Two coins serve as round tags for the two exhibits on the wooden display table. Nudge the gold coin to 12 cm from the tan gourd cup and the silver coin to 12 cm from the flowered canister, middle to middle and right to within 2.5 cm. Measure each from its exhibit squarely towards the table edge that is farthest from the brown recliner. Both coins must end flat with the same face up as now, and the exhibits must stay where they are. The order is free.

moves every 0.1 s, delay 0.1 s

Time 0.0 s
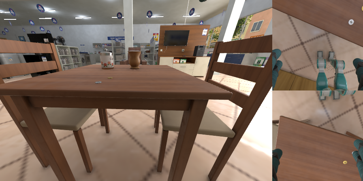C523 R518467315500600500404500471126t500425646i512574647m488574647e590426307 L428470304501600500595499531126t500575645i512426647m488426647e378425250

hold
R495504503503501501500
R486511508508502502500
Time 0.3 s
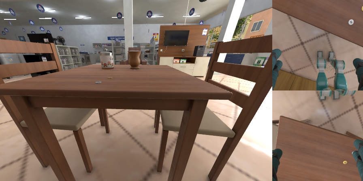C523 R516469316499600504404500472126t500425646i512574647m488574647e589426308 L428470304501600500595499531126t500575645i512426647m488426647e378425250

R478521512512502503500
R472529516516503503500
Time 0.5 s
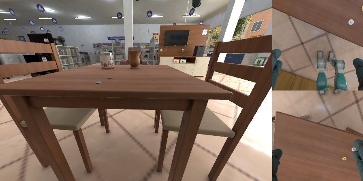C523 R511474320497599514404501473126t500425646i512574647m488574647e587426309 L428470304501600500595499531126t500575645i512426647m488426647e378425250

R469536518517503504500
R468540518517503504500
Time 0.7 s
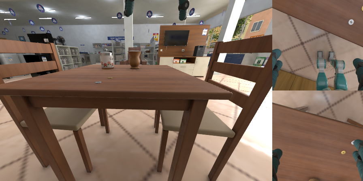C523 R506480323496597523403502476126t500425646i512574647m488574647e582427313 L428470304501600500595499531126t500575645i512426647m488426647e378425250

R469542518518503503500e469505516
R469543518518503503500
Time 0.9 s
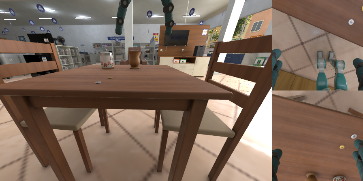C523 R497491328495592539402503479126t500425646i512574647m488574647e575429316 L428471304501600500595499531126t500575645i512426647m488426647e378425250

R469543517518503503500
R469544518518504503500
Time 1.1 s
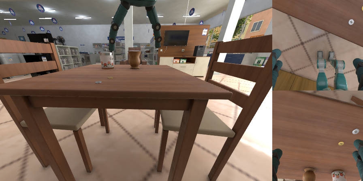C522 R497499331495586551401504483126t500425646i512574647m488574647e573430318 L435469303501600500596499529126t500575645i512426647m488426647e383424250

R470542517518503503500
R471539517518503502500
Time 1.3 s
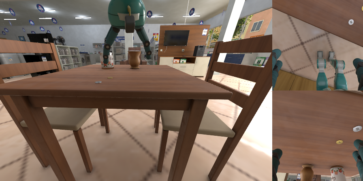C522 R492505334495581559401504486126t500425646i512574647m488574647e562436321 L435469303501600500596499529126t500575645i512426647m488426647e383424250

R475532514516503502500e453522507
R481523511514503502500
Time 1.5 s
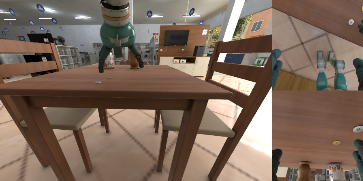C522 R486513337496573568401505489126t500425646i512574647m488574647e552441323 L435469303501600500596499529126t500575645i512426647m488426647e383424250

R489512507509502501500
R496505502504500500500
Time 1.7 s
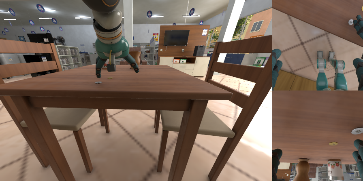C523 R477517340495567574401505489126t500425646i512574647m488574647e540445326 L428471304501600500595499531126t500575645i512426647m488426647e378425250

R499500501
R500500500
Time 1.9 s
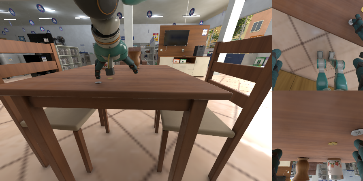C523 R476517340495567574401505489126t500425646i512574647m488574647e540445326 L428471304501600500595499531126t500575645i512426647m488426647e378425250

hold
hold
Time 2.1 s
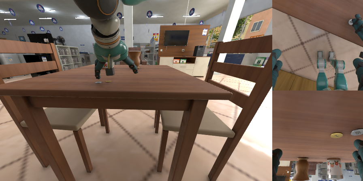C523 R476517340495567574401505489126t500425646i512574647m488574647e540445326 L428471304501600500595499531126t500575645i512426647m488426647e378425250

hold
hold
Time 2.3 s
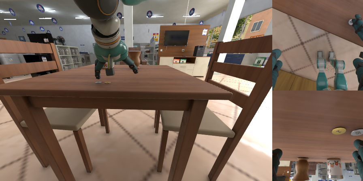C523 R476517340495567574401505489126t500425646i512574647m488574647e540445326 L428471304501600500595499531126t500575645i512426647m488426647e378425250

hold
R498504500500501500500
R497508500
